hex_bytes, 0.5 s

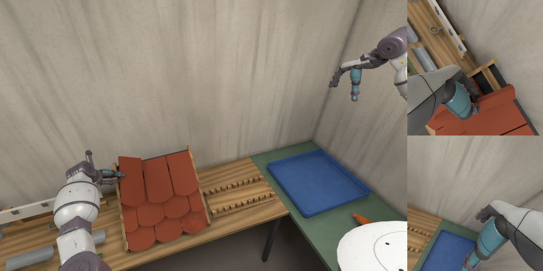R 605 418 834, 0 100 0, -13 0 99, 119, tips 21 -14 152, 30 130 154, 6 130 155. L -496 816 731, 67 54 50, 68 -72 -15, 7, tips 17 -39 153, 31 -64 154, 6 -68 154. Base. Camera 1182, -3 61 79, 100 5 0

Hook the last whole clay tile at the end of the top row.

80080080080080080000080080080080080080080080080083B6028875CE8196C7FFF800800800800800800800800800800800800
